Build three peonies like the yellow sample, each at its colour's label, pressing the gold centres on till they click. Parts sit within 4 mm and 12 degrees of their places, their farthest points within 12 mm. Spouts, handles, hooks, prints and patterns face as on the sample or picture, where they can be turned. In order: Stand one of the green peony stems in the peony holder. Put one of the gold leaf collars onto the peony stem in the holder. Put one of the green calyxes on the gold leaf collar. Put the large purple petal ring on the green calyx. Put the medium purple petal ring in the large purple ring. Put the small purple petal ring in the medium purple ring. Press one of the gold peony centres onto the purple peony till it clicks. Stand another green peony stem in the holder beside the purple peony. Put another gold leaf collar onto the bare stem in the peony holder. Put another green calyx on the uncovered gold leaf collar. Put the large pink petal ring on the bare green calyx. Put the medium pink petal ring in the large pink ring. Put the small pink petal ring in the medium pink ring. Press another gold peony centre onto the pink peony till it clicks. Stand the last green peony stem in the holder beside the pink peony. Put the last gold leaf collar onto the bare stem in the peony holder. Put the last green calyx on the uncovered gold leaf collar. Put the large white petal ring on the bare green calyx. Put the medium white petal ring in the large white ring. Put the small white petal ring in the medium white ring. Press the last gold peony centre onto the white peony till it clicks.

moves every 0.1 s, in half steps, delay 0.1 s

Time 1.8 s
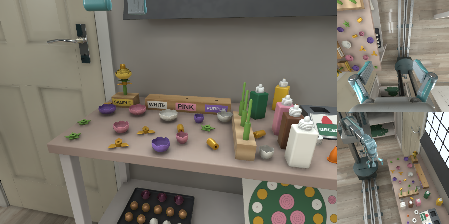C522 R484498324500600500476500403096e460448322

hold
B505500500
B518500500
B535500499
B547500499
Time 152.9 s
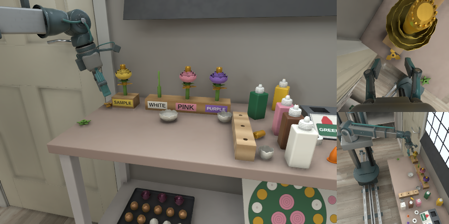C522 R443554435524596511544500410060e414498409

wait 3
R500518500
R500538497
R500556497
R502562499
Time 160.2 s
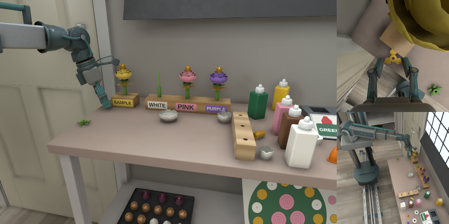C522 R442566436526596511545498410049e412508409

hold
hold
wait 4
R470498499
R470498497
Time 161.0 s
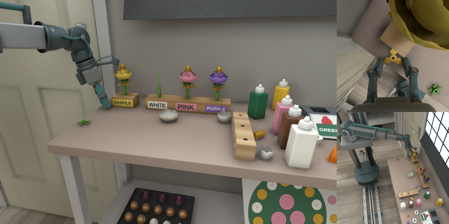C522 R442566436526596511544498410049e412508409

R471498494
R471498491
hold
hold
hold
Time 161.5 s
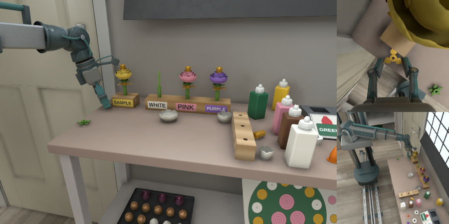C522 R442565436526596512544499410049e411508409

hold
R471500491
hold
hold
hold
hold
hold
hold
hold
hold
hold
hold
hold
hold
hold
hold
R471500491
R470500490
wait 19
R471500491
R469500492
hold
hold
hold
hold
hold
hold
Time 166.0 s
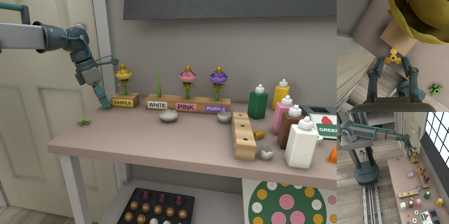C522 R441565436527596512544499410049e411508409

hold
hold
hold
hold
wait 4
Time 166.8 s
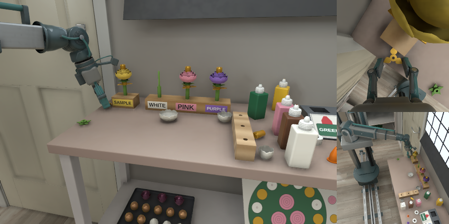C522 R441565436526596512544499410049e411508409

hold
hold
hold
hold
hold
hold
hold
hold
hold
R469500492
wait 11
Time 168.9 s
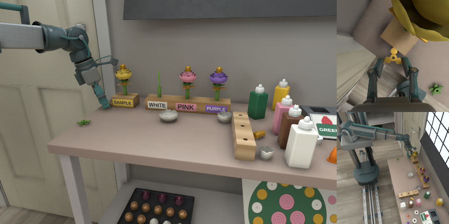C522 R441566436526596512544499410049e411508409

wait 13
R471500491
R469500492
hold
hold
hold
hold
hold
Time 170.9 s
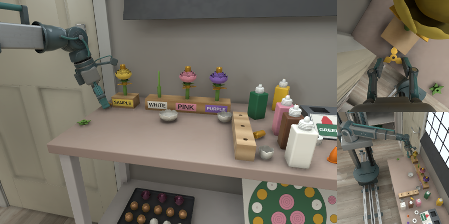C522 R440566436527596512545499410049e410508409

hold
hold
hold
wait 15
R471500491
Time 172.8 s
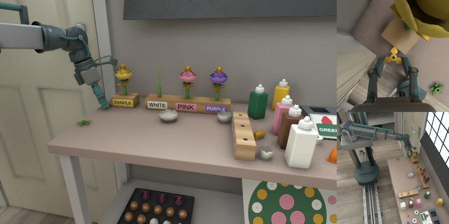C522 R440566436527596512544499410049e410508409

R469500492
hold
hold
hold
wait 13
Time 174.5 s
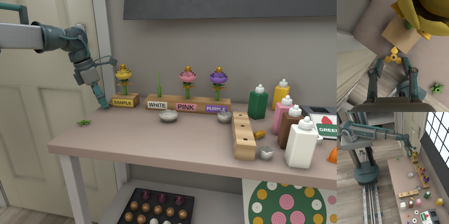C522 R440566436526596512545499411048e410508409

hold
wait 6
R471500491
R469500492
hold
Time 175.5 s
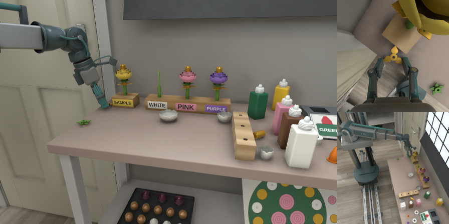C522 R439566435526596512545499411046e410508408

hold
hold
hold
hold
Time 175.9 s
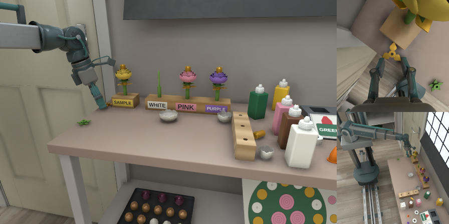C522 R438565434525596511545498411041e409508408

R483500505501502504506
hold
R490500506503500503500
hold
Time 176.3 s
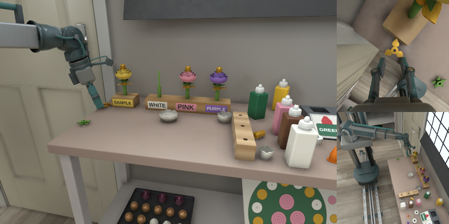C522 R435565435524597511544500410037e408508408

hold
hold
R500490500500500500522
R503482500500502500500
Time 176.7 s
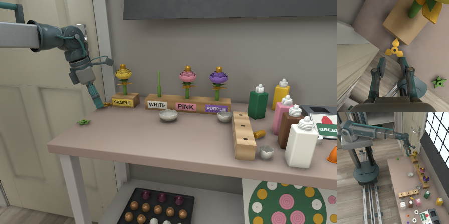C522 R436565435523597511544500410037e408508408

R513480502500512500500
R524486506500524500500
R531494508500532500500
R531500508500532500500
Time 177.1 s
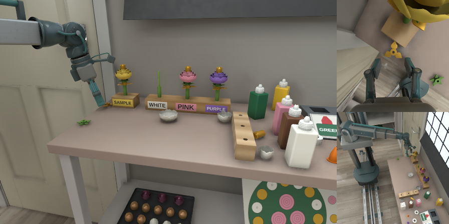C522 R439563436524597509535500406059e410505410

R522510507500524500500
R511516504
R504518502
R503514500
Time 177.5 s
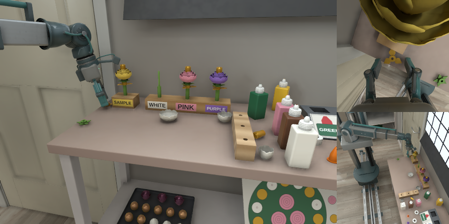C522 R441564436525597507525500403059e413507412

R500508500
hold
hold
R500500500
hold
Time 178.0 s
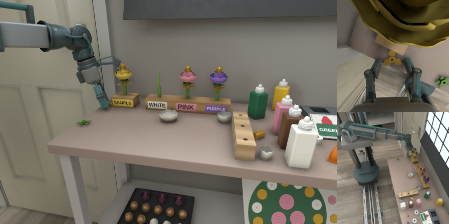C522 R441565436525597507525500403059e413508412

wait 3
R498500501
hold
hold
R500500500500500500479
R500500500
hold
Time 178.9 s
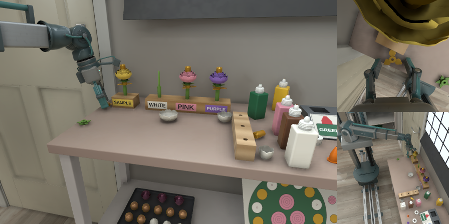C522 R441565436525597507525500403055e413508412

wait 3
R497500500
R496500498
R490500498
R486500496
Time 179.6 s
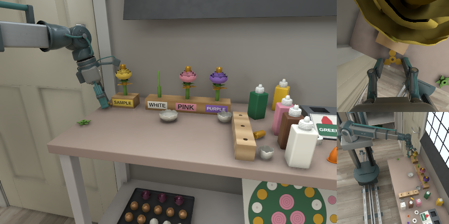C522 R441565436525597507525500403049e412508412

R483500496
R479500494
R475500493
hold
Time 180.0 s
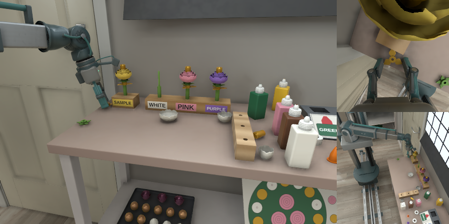C522 R441565436527596507525500403049e411508412

R474500491
hold
hold
hold
hold
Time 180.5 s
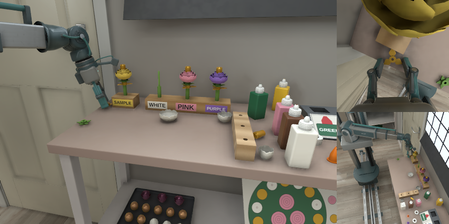C522 R441565436528596508525500403049e410508412

hold
R472500493
R471500494
hold
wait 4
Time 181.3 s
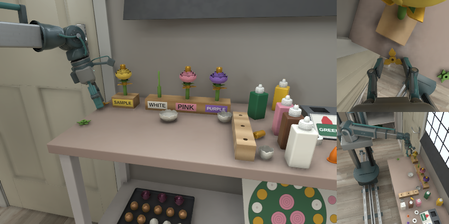C522 R437565436525597507525500403049e408508412

R500500500
hold
hold
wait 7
R497500484
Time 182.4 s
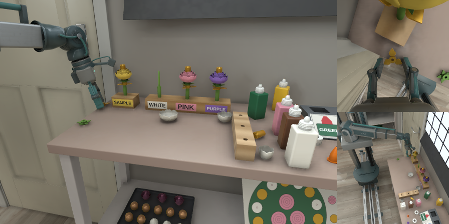C522 R437565436525597507525500403049e409508411

R495500467
R498500449
R501498438
R510500438
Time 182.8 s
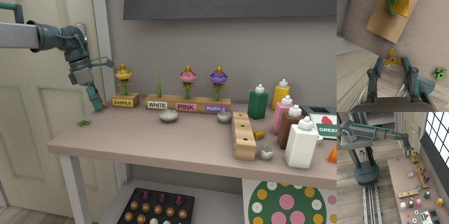C522 R437565429525597507525500403049e408508405

R518500444
R518502460
R514500474
R508500488
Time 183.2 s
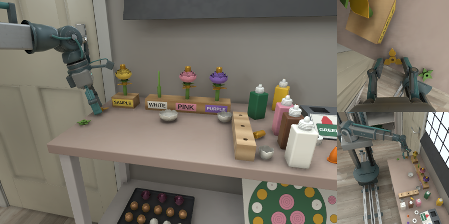C522 R439565422525597507525500403049e410508399

hold
hold
hold
hold
R500500500500500500510
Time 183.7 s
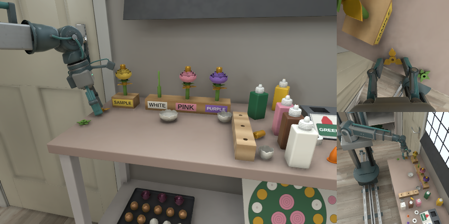C522 R440565421525597507525500403049e410508398

hold
hold
hold
hold
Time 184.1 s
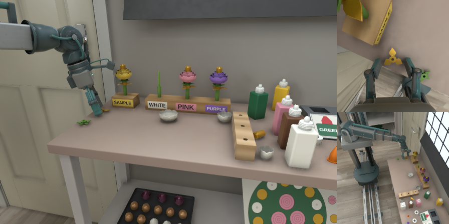C522 R440565421525597507525500403059e410508398

hold
R500492500
R500476500
R500454500499488498500
R503434500500470497500
R504428499502452496500
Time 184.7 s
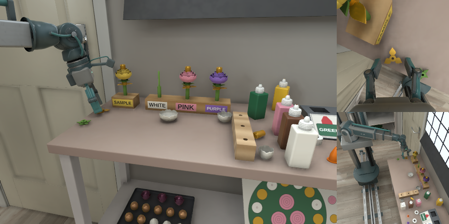C522 R440561421525597507528500404059e410503398

R506434500502436496500
R507450499503428495500
R507466502503424495500
R506482500505422496500
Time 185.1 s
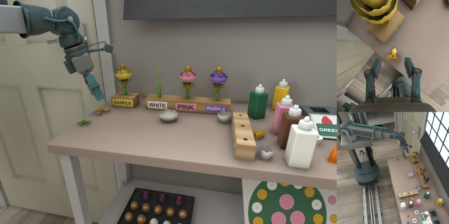C522 R441551421523596516558500418059e411496392

R506494500505422496500
R506504500505422496468
R506512500506426495500
R506516500506434498500
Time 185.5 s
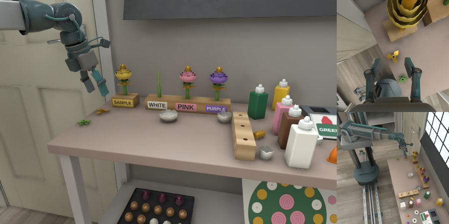C522 R442550421516595527586500449059e416496388

R503516500504448499500
R503514500503462500500
R500510500502476499500
hold
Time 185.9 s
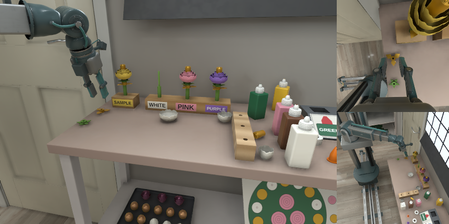C522 R442553422508594533597500475027e420498386

hold
hold
hold
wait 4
R502518499500504500500
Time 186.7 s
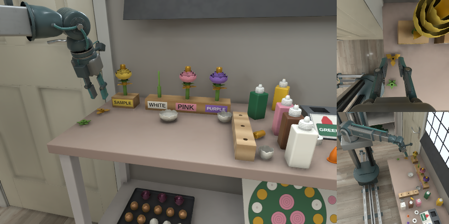C522 R442553421508594533598500478027e420499385

R502536499500506500500
R500556497500508500500
R499562498
R499552498
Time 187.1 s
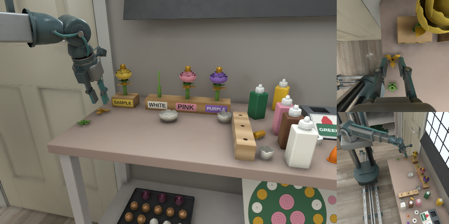C522 R442560421509594533597500475027e419504385

R500534500
hold
hold
hold
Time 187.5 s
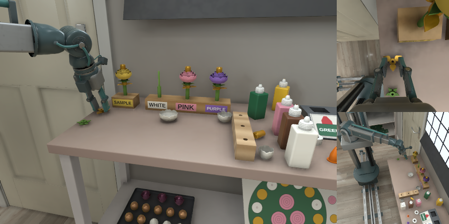C522 R442564421509594533597500475027e419508385

hold
R500500500500500500483
hold
hold
hold
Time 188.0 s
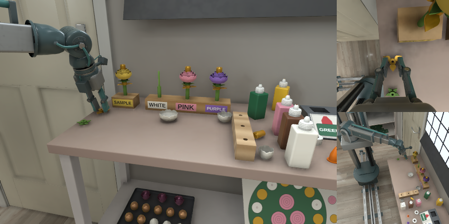C522 R442564421509594533597500475017e419508385

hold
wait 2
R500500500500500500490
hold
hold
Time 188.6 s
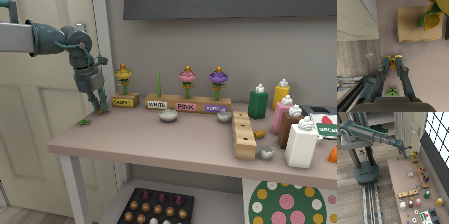C522 R442564421509594533597500475016e419508385

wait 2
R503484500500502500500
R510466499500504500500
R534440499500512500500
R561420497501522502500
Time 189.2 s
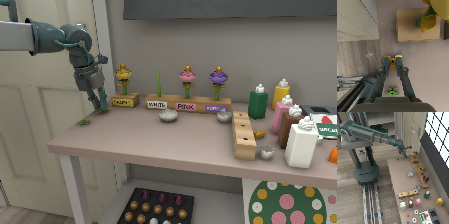C522 R443561421509594533596500473016e420504385

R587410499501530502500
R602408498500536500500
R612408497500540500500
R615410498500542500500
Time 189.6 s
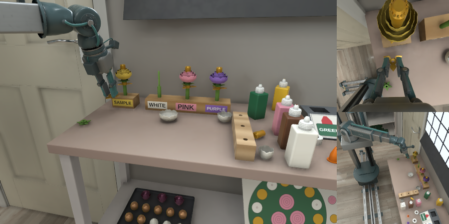C522 R456548421514594531591500459017e431493387

R619414502500542500500
R620418506499540498500
R620432522499536498500
R615448534499530498500
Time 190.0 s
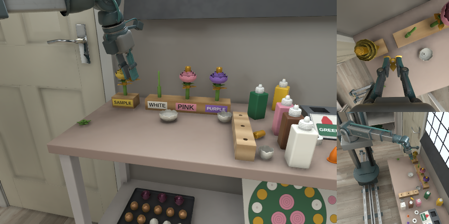C522 R474534421520594527580500440016e445482391

R595468542500520500500
R571486541502512499500
R543496531
R524500521
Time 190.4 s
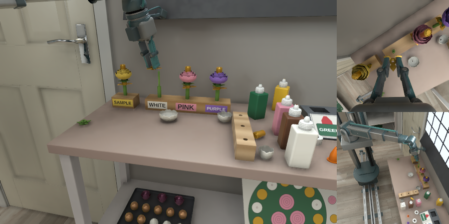C522 R489529427523594525572500431016e457478399

R512502511
hold
hold
R500500500
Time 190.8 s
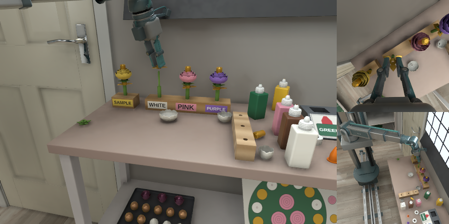C522 R491529429524594525572500431016e458478400

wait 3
R500508500
R498516501
R498530501
R498542501
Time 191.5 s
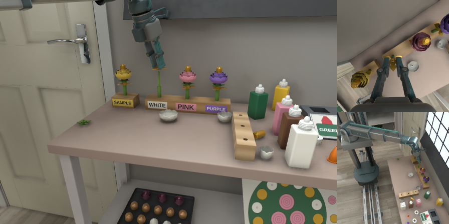C522 R491531429524594525572500431016e458479400

R500552500
R500558500
R500558500
R500550500
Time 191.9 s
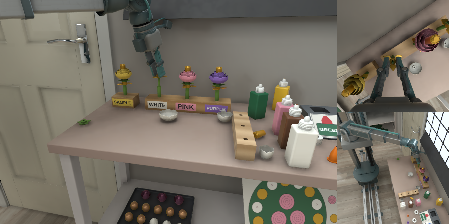C522 R491540429524594525572500431016e458487400

R500536500
R500522500
hold
R500504500
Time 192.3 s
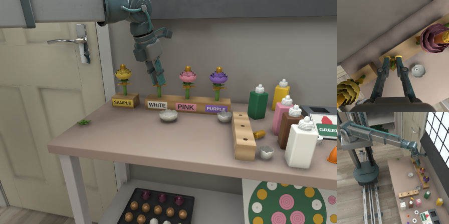C522 R491545429524594525572500431016e458491400

hold
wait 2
R500500500500500500510
hold
hold
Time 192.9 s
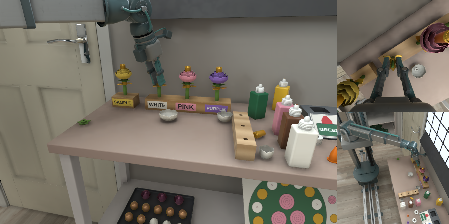C522 R491545429524594525572500431018e458492400

hold
hold
hold
R495494494
R484486485
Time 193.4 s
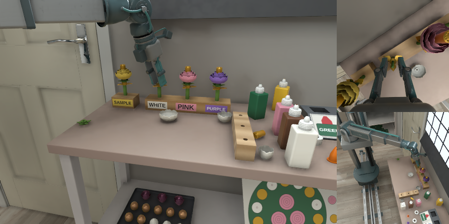C522 R491545429524594525572500431027e458492400

R461480468498496501500
R430482450498490501500
R402494437497482503500
R383508430495476504500
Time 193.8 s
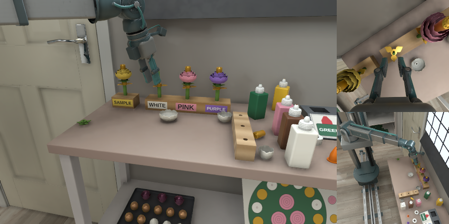C522 R482542423522594525575500434027e450489393

R376522431495472504525
R371530432495470504500
R371536432495470504500
R370536433494470505500
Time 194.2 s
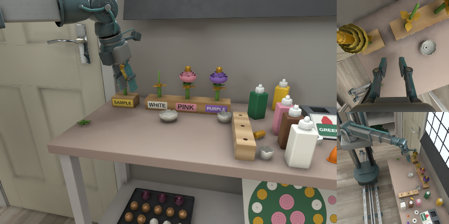C522 R462546412517595526584500446042e433492382

R374536435493470504500
R378536437494470502500
R390532445494472502500
R411524456497478503500
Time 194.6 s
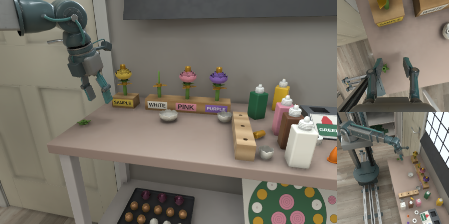C522 R443552402511596525592500460052e418496372

R438516469497484503500
R463510482
R481506490
hold
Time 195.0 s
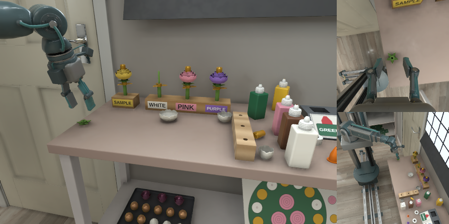C522 R435554398509597525594500467052e411498368

hold
hold
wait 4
R502518499
R500538497500502500500
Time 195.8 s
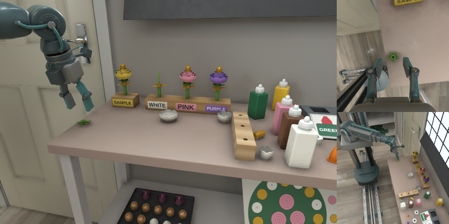C522 R435554398508597525594500467052e411498368

R500556497
R500562500500504500500
R500550500
R500534500
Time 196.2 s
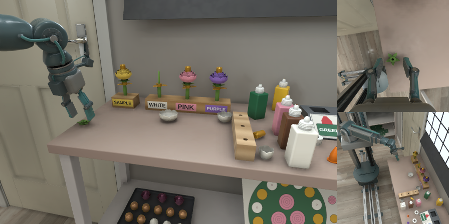C522 R435563398509597524594500465052e411505368

hold
hold
hold
hold
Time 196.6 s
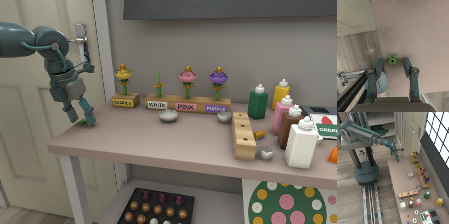C522 R435565398509597524594500465052e411507368

R500502500500500500484
hold
hold
R500500500
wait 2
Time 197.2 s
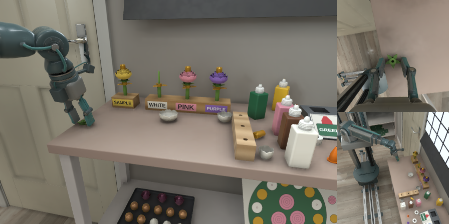C522 R435565398509597524594500465041e411507368

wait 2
R504484502500498500490
R511466506500496500500
R537442521500492500500
R563428535500486500500
